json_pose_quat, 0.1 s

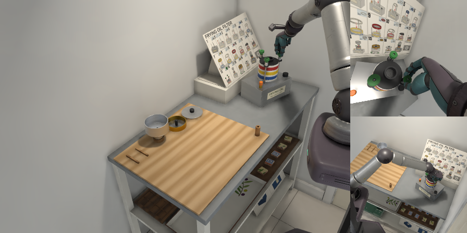R 357 -613 1111, 0 0 -100, 47 -88 0, 16, tips 11 31 124, 24 60 125, 6 66 126, -10 41 58, -21 40 53. Base. Camera 198 853 1769, 39 -71 -59, -90 -42 -8
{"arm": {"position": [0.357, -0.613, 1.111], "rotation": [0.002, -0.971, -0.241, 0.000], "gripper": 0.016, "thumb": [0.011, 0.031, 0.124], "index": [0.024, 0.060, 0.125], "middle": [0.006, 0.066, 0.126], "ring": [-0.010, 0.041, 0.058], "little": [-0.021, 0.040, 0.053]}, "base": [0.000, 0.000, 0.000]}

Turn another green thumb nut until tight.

{"arm": {"position": [0.356, -0.614, 1.111], "rotation": [-0.001, -0.982, -0.189, 0.000], "gripper": 0.002, "thumb": [0.019, 0.052, 0.117], "index": [0.022, 0.053, 0.122], "middle": [0.006, 0.052, 0.120], "ring": [-0.010, 0.041, 0.056], "little": [-0.021, 0.040, 0.052]}}
